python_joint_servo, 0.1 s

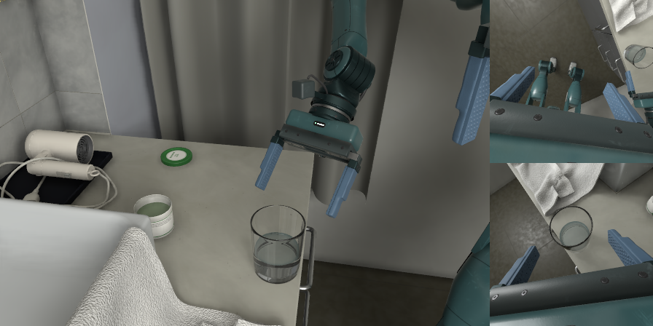R joints 3 94 -33 135 -149 30 -124, 404 -300 114, 67 25 -70, 35 -94 -1, 110. L joints 111 11 -87 87 110 -97 78, 416 -20 321, 0 0 -100, 0 -100 0, 110. Torso joints 398. Camera 742 76 484, -47 -71 -53, -83 56 -1
right.servo_j([0.048, 1.647, -0.567, 2.349, -2.597, 0.520, -2.165])
right.gripper.move(0.110)
left.servo_j([1.934, 0.186, -1.521, 1.521, 1.924, -1.700, 1.368])
left.gripper.move(0.110)
torso.move(0.398)

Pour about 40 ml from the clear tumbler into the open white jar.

right.servo_j([0.048, 1.639, -0.561, 2.348, -2.587, 0.530, -2.177])
